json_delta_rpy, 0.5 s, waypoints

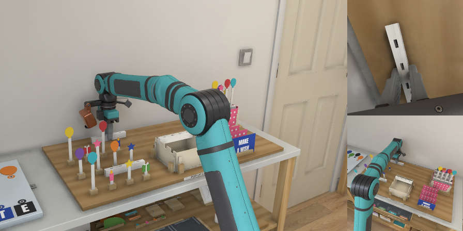R 853 -237 36, 0 0 -100, -92 40 0, 15. Base. Camera -136 785 654, 51 -78 -35, -83 -56 4

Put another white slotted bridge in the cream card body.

{"arm": {"position": {"x": -39.2, "y": -4.4, "z": 56.9}, "grip": 0.11}, "base": {"forward": 0.1, "left": 0.1, "turn_left": 0.0}}
